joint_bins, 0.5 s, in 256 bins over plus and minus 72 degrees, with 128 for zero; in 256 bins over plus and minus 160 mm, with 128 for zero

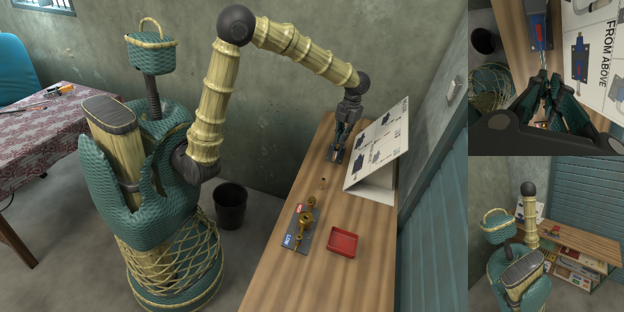R joints 170 6 -36 109 2 -60 -33, 536 -557 176, 0 0 -100, -8 -100 0, 9. Torso joints 416. Base. Camera -457 -903 856, 56 53 -63, 69 -72 0

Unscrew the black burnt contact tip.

128 125 127 130 132 128 29 1 127 128 128 128
